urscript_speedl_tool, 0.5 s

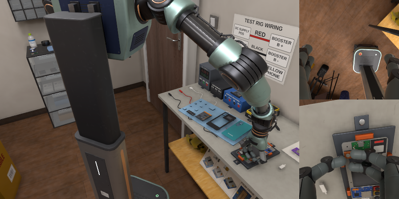R 399 753 658, 0 100 0, -34 0 94, 4, tips 0 -13 130, 12 10 131, -12 6 129. L -235 524 1420, 0 100 0, 89 0 -45, 126, tips 0 75 145, 12 -74 147, -12 -74 147. Base. Camera 775, -3 54 84, 100 6 0

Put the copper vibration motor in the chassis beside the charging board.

speedl(in_tool([0.001, -0.001, 0.005, 0.00, 0.00, 0.00]), a=5) # right
rq_move(255) # right
set_thumb([0.000, 0.000, 0.000]) # right
set_index([0.000, 0.000, 0.000]) # right
set_middle([0.000, 0.000, 0.000]) # right
speedl(in_tool([0.000, 0.000, 0.000, 0.00, 0.00, 0.00]), a=5) # left
rq_move(0) # left
set_thumb([0.000, 0.000, 0.000]) # left
set_index([0.000, 0.000, 0.000]) # left
set_middle([0.000, 0.000, 0.000]) # left
set_base([0.000, 0.000, 0.000])
